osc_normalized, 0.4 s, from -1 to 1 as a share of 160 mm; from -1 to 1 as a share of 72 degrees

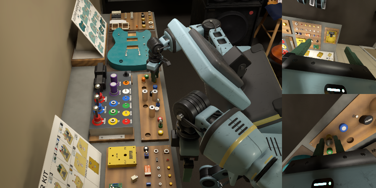R 408 -485 28, -1 0 -100, 42 91 0, 32. L 315 296 360, 0 0 -100, 0 100 0, 110. Base. Camera 404 811 1081, 5 -74 -67, -100 -5 -2

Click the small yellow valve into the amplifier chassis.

[0.000, 0.000, 0.000, 0.000, 0.000, 0.000, 0.80, 0.000, 0.000, 0.000, 0.000, 0.000, 0.000, -1.00, 0.000, 0.000, 0.000]
